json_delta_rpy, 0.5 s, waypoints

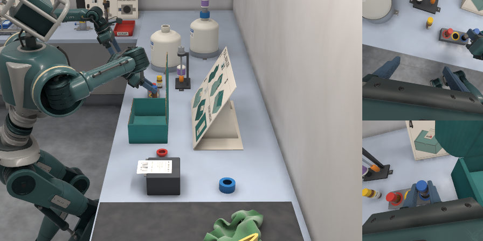R 531 17 81, 69 -34 -64, -44 -90 1, 26. L 476 276 174, 36 -22 -91, -50 -87 1, 110. Base. Camera -345 -1696 978, 45 75 -48, 86 -51 0

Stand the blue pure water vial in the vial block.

{"right": {"position": {"x": -2.8, "y": 0.9, "z": -11.8}, "rotation": {"roll": 0.1, "pitch": 0.0, "yaw": -0.3}, "grip": 0.15}, "left": {"position": {"x": 0.2, "y": 0.0, "z": 0.0}}, "base": {"forward": 0.2, "left": -0.4, "turn_left": 0.0}}
